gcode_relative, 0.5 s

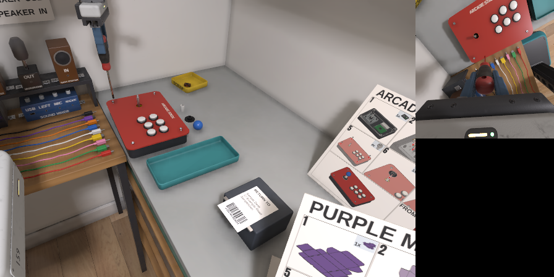R 424 444 268, 0 0 -100, -37 -93 0, 31. Base. Camera 319 -346 554, 40 66 -63, 88 -48 6

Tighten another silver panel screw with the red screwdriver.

G91 G1 X-0.5 Y43.4 Z0.2 A-0.2 B-0.1 C52.5 S21.6
